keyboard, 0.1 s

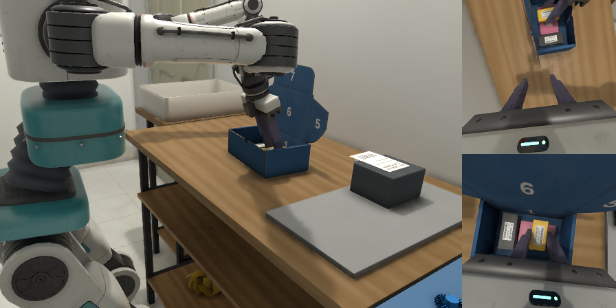R 133 356 1017, 33 93 16, 45 0 -89, 41. L 91 233 1253, 9 98 -18, -90 1 -44, 60. Base. Camera 1189, 1 35 94, 100 -3 0

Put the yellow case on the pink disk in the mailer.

R> f5 x10
